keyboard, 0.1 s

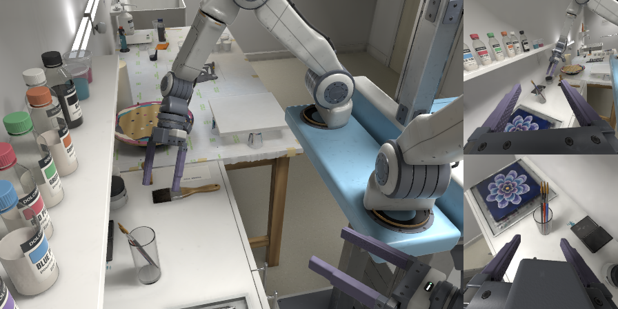R -179 613 729, -16 79 -59, -88 16 45, 80. L 148 440 373, -73 7 68, 68 12 72, 80. Camera 1703, 0 58 81, 100 0 0

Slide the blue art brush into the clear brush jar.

esc
